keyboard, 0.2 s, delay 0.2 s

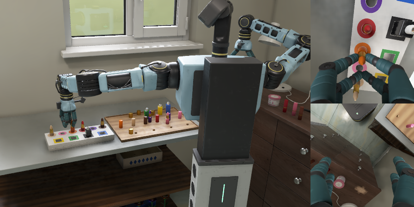R 459 430 1686, 0 100 0, -88 0 48, 112, tips 19 -66 131, 19 66 131, -19 66 131, -19 -66 131. L -399 696 1472, 0 100 0, 55 0 -83, 8, tips 19 12 129, 19 -12 130, -19 -5 127, -19 6 127. Base. Camera 1552, 1 36 93, 100 -3 0

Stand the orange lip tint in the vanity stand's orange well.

L> f5 x8
